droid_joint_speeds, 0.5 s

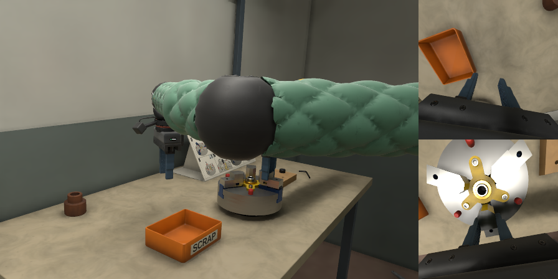R joints 82 21 -86 109 -98 94 -93, 657 94 127, 0 0 -100, 0 -100 0, 32. L joints 91 52 -93 92 90 -87 101, 850 350 152, 0 0 -100, 87 -50 0, 46. Torso joints 688. Base. Camera 208 1048 451, 57 -80 -21, -81 -59 5

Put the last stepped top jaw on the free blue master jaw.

[-0.02, 0.00, -0.01, 0.00, -0.02, -0.01, 0.00, 1.00, 0.00, 0.00, 0.00, 0.00, 0.00, 0.00, 0.00, 0.58, 0.000, 0.000, 0.000, 0.000]
